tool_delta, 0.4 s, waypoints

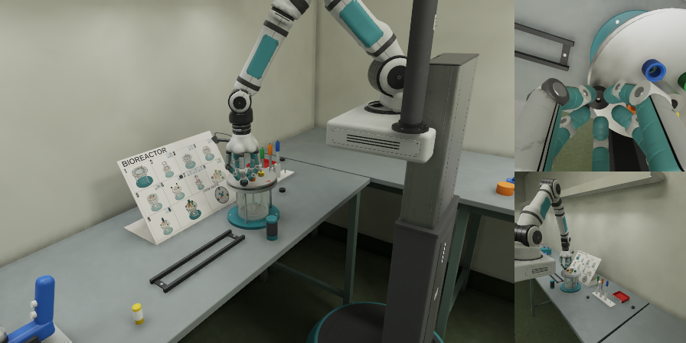R -61 478 1131, 0 100 0, 97 0 25, 25, tips 0 -21 147, 19 -6 146, 12 17 146, -11 17 146, -19 -5 146. Base. Camera 673, -1 38 92, 100 4 0

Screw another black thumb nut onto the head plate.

R532535475500499443518t500490500i509497500m505507500r494507501l491496500 B500500500
